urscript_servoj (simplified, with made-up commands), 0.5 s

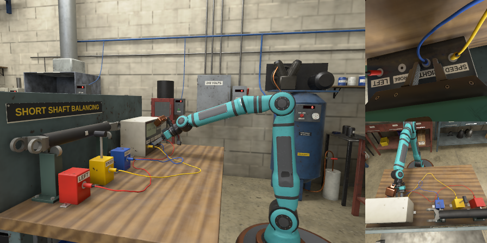R joints 10 0 110 30 19 -35, 810 -99 65, 82 1 -58, -2 100 0, 33. Base. Camera 356 1171 351, 22 -97 -11, -98 -22 2
servoj([0.1788, -0.0066, 1.9131, 0.5175, 0.3271, -0.6098])
rq_move(177)
set_base([0.000, 0.000, 0.0000])

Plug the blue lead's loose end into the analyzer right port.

servoj([0.1973, -0.0937, 1.8931, 0.4426, 0.4349, -0.5370])
rq_move(131)
